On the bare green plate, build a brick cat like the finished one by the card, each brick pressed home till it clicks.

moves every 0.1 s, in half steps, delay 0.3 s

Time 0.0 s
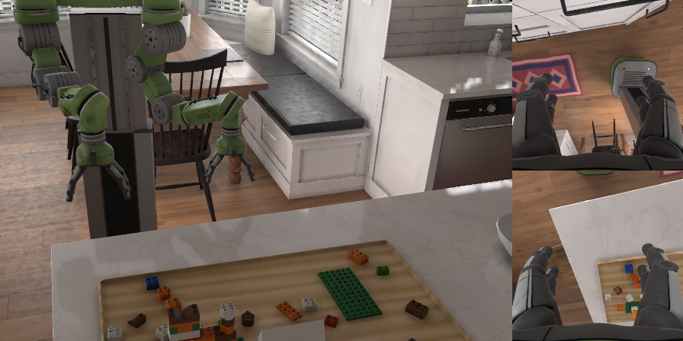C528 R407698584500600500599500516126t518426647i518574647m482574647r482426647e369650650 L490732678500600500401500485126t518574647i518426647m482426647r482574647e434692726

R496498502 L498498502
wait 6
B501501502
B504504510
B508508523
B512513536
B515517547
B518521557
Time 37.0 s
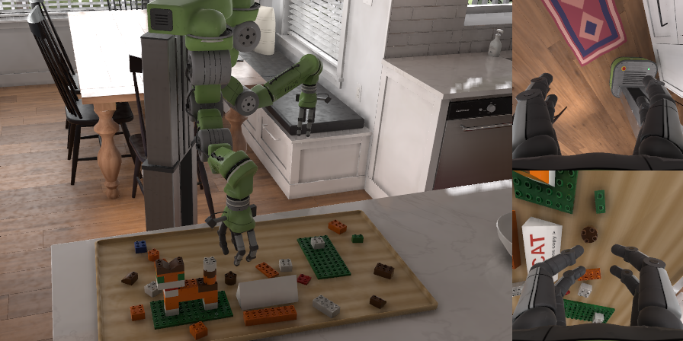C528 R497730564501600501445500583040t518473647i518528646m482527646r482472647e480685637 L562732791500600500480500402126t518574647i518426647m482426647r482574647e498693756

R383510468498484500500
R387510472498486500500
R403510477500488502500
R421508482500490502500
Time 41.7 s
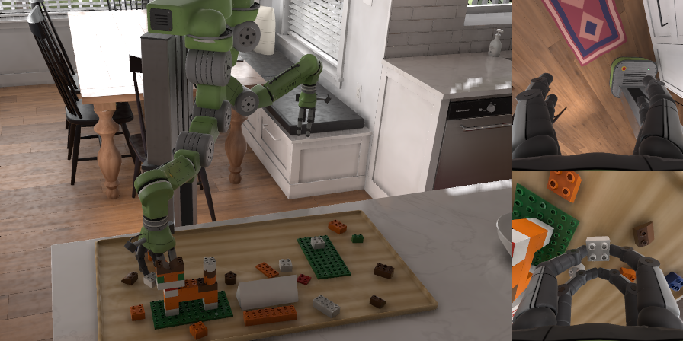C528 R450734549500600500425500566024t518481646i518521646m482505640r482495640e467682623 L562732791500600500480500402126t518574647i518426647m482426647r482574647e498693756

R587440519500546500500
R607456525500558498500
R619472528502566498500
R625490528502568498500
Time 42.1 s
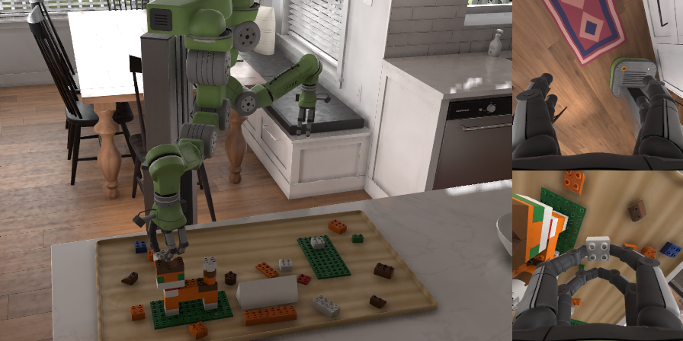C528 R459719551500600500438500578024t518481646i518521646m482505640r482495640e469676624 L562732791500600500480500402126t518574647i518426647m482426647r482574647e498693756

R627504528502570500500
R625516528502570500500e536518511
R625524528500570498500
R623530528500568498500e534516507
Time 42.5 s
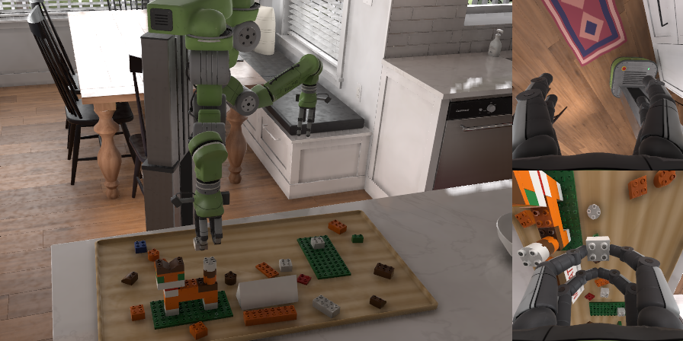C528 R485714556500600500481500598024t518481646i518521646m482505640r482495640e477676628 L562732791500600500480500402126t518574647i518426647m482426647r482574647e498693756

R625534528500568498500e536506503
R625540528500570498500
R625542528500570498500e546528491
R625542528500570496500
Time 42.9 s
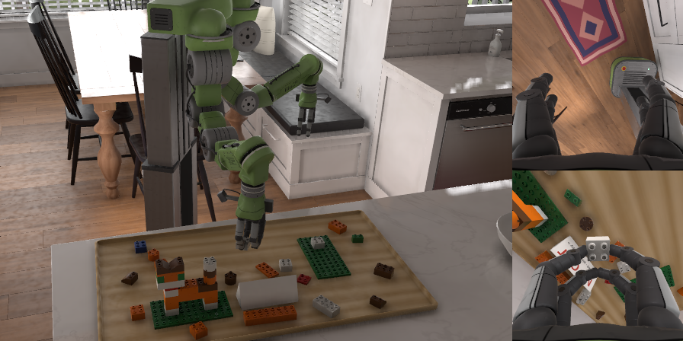C528 R512719562499600500532500595024t518481646i518521646m482505640r482495640e484680630 L562732791500600500480500402126t518574647i518426647m482426647r482574647e498693756

R625538526500568496500
R619534526498566498500
R609530525498560498500
R589526521500550498500
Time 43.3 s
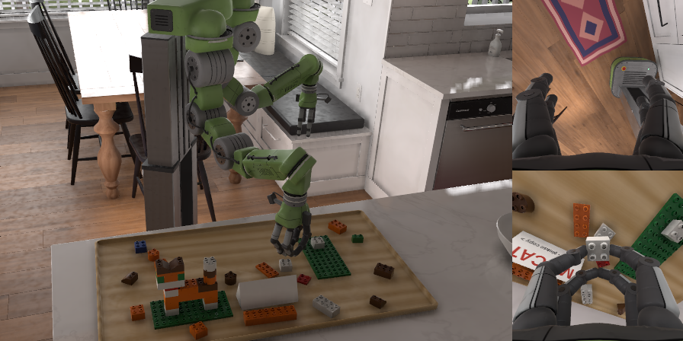C528 R539728568499600501575500566024t518481646i518521646m482505640r482495640e494685628 L562732791500600500480500402126t518574647i518426647m482426647r482574647e498694756

R565520516500536496500
R540518511500522496500
R518516503500512498500
R504512502
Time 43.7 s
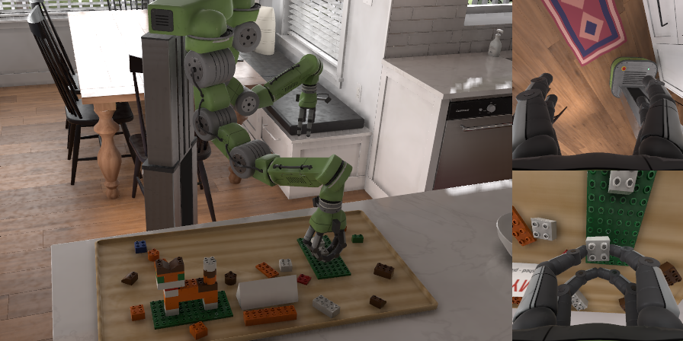C528 R560735572499600501595501531024t518481646i518521646m482505640r482495640e506689625 L563732791500600500480500402126t518574647i518426647m482426647r482574647e498693756

R498506500
R498502500
R498500500
hold
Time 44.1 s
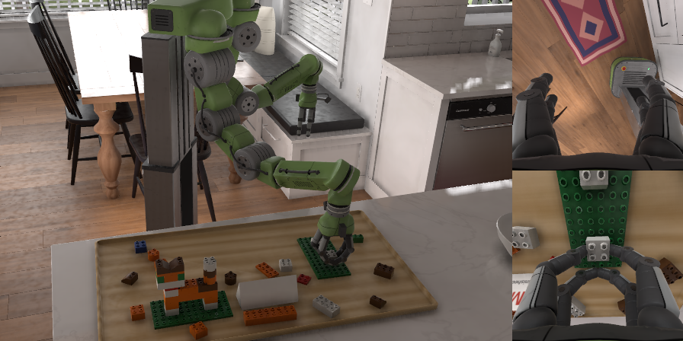C528 R564738573500600501597500523024t518481646i518521646m482505640r482495640e509691625 L562732791500600500480500402126t518574647i518426647m482426647r482574647e498693756

hold
hold
hold
R496498500
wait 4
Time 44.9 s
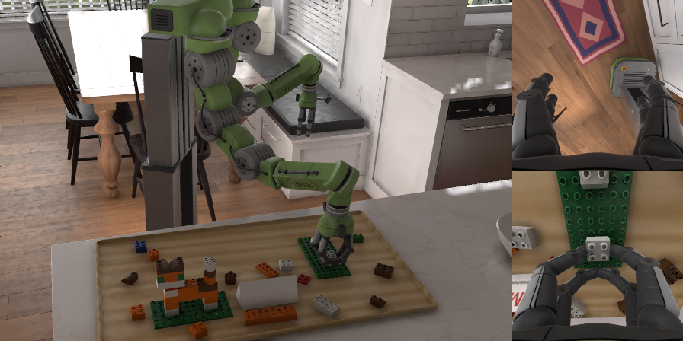C528 R564738573500600501597500524024t518481646i518521646m482505640r482495640e509691625 L562732791500600500480500402126t518574647i518426647m482426647r482574647e498693756

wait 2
R498504498
R498510496498500498500
R498510496
R498506500
R498504500
R498508502
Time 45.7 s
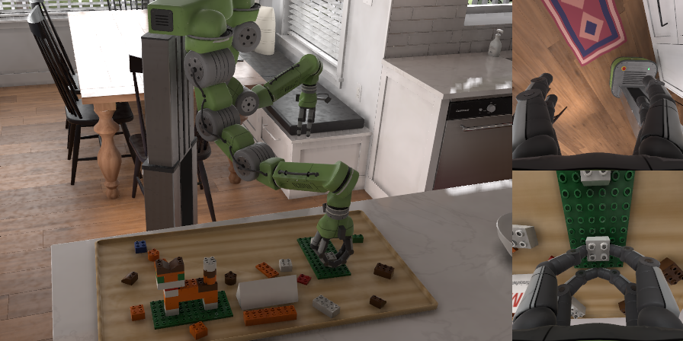C528 R564740572500600500597500524024t518481646i518521646m482505640r482495640e509691625 L562732791500600500480500402126t518574647i518426647m482426647r482574647e498693756

R498512502
R498518502
R498524502
R498524502
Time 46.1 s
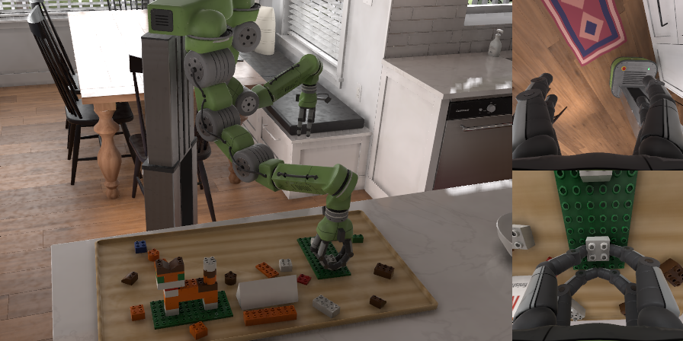C528 R564741572501600500597499524024t518481646i518521646m482505640r482495640e509692625 L562732791500600500480500402126t518574647i518426647m482426647r482574647e498693756

R498516502
R498508502
R498506502
hold
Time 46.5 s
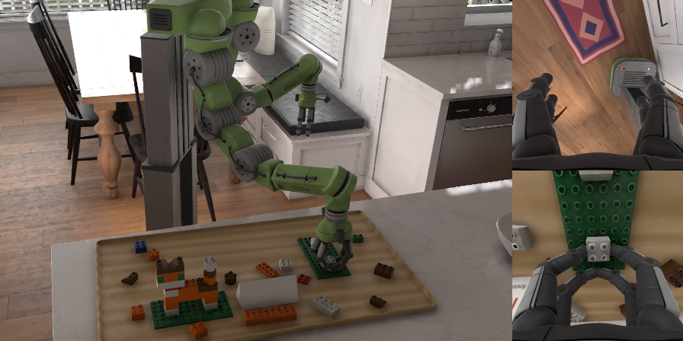C528 R564742572501600499597499524024t518481645i518522646m482505640r482495640e509692624 L562732791500600500480500402126t518574647i518426647m482426647r482574647e498693756

hold
R498502502t500527486i500461479m500477485r500523485
R498500502t500510497i500485496m500491496r500509496
R498498500t500499500i500500501m500500501r500500501
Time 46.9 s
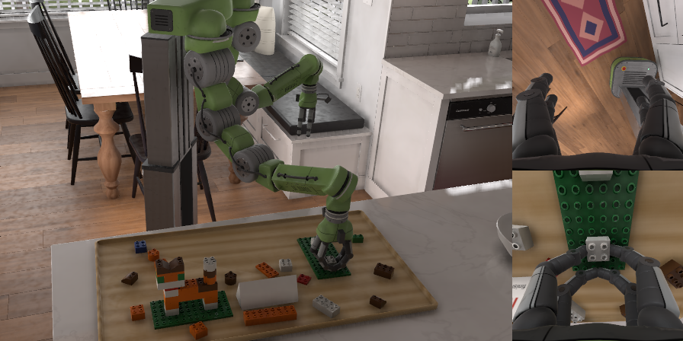C528 R564742572501600500597499524024t518481645i518521646m482505640r482495640e509692625 L562732791500600500480500402126t518574647i518426647m482426647r482574647e498693756

Rt500499500i500501500m500501500r500499500
R498498502t500499500i500501500m500501500r500499500
R498494502t500499499i500502499m500501499r500499499
R498478500t500495500i500505500m500508501r500492501
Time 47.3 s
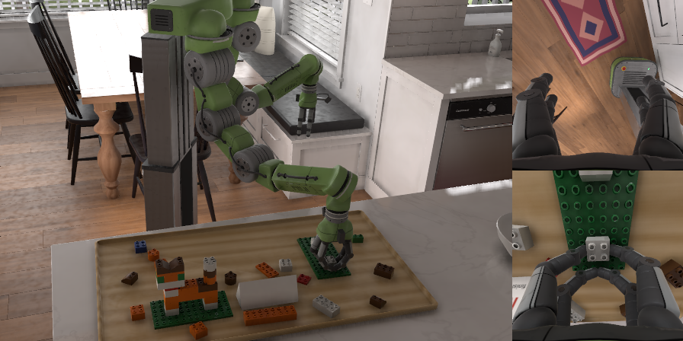C528 R564742572501600500597499524027t518480646i518522647m482506641r482494641e509692625 L562732791500600500480500402126t518574647i518426647m482426647r482574647e498693756

R494462498t500487500i500512500m500520504r500481504
R484460495m500523504r500477504
R472464489500498500500t500493500i500506500m500519503r500481503
R449470476502496500500m500511502r500489502
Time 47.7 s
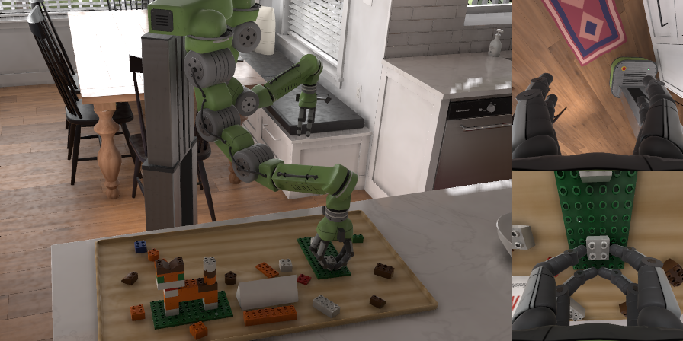C528 R564740572501600500597499524033t518477646i518525646m482509641r482491641e509692625 L562732791500600500480500402126t518574647i518426647m482426647r482574647e498693756

R425478462502494500500r500494501
R403486455500494502500t500500501m500503501
R388492454500494502500
R381496458500494502500
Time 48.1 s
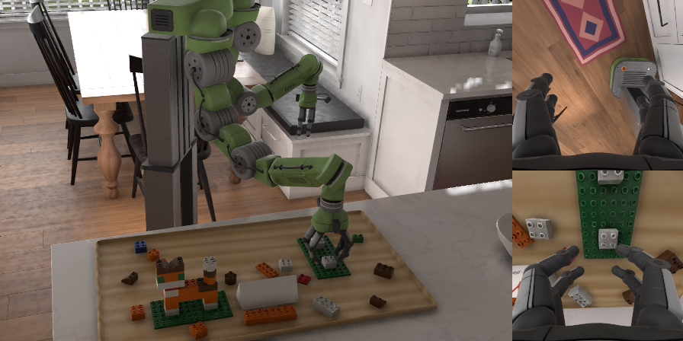C528 R558732569501600500597499525053t518466646i518535647m482531646r482469646e506689623 L562732791500600500480500402126t518574647i518426647m482426647r482574647e498693756

R379500466500492500500
R377502474498492500500
R377502480498492502500
R378502488500492502500
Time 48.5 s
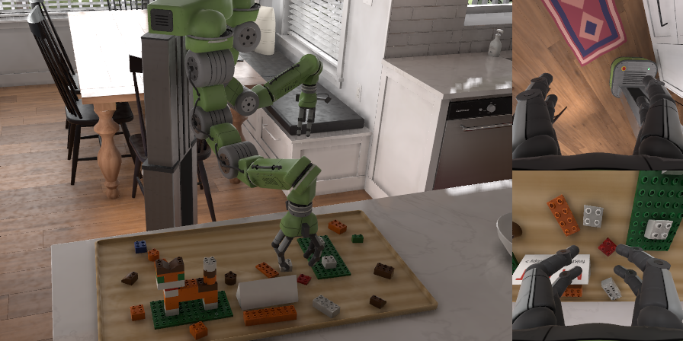C528 R536731559501600500596499529053t518466647i518535647m482534647r482466646e496689622 L562732791500600500480500402126t518574647i518426647m482426647r482574647e498693756

R378504496500492502500
R378504504500494502500e459496521
R376504510500494502500e461496525
R377506518500492502500
